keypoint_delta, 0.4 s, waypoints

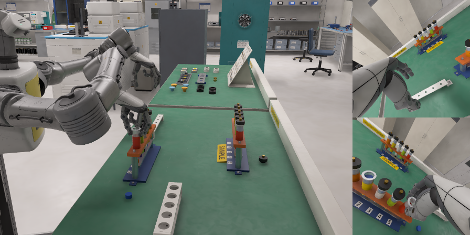R -136 404 1019, 0 100 0, 99 0 -14, 19, tips 16 33 134, 26 67 135, 7 69 135, -11 47 60. L -139 344 1445, 0 100 0, -100 0 6, 69, tips 12 -8 134, 26 -93 136, 7 -94 136, -11 -44 71. Base. Camera 567, 0 33 94, 100 0 0

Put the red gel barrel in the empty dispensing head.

R499509500496499500505499499t500499500i500501500m500501500r500500500 L500500500504500500495500501t500500500i500500500m500501500r500500500 B500500500
